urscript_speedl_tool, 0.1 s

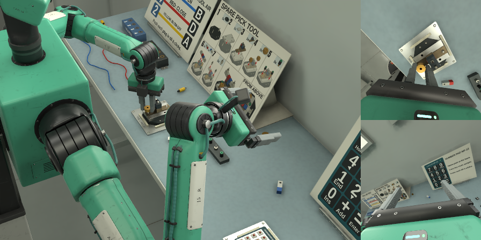R 151 765 933, 72 40 57, 46 34 -82, 110. L -138 1185 1498, 0 100 0, 95 0 -31, 23. Base. Camera 2125, -1 64 77, 100 2 0

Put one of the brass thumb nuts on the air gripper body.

speedl(in_tool([0.000, 0.000, 0.000, 0.00, 0.00, 0.00]), a=5) # right
rq_move(0) # right
speedl(in_tool([0.001, 0.002, 0.015, 0.00, 0.00, 0.00]), a=5) # left
rq_move(255) # left
set_base([0.000, 0.000, 0.00])
